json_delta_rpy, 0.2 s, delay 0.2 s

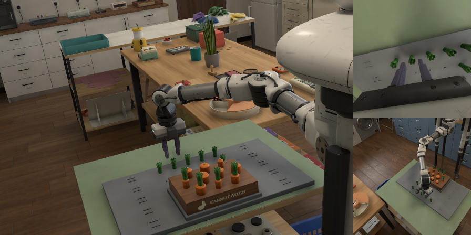R 898 97 83, 0 -1 -100, -17 -98 1, 32. Base. Camera -287 671 784, 82 -42 -39, -50 -86 -12

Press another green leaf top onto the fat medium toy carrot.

{"arm": {"position": {"x": 0.0, "y": 0.0, "z": -10.1}}}
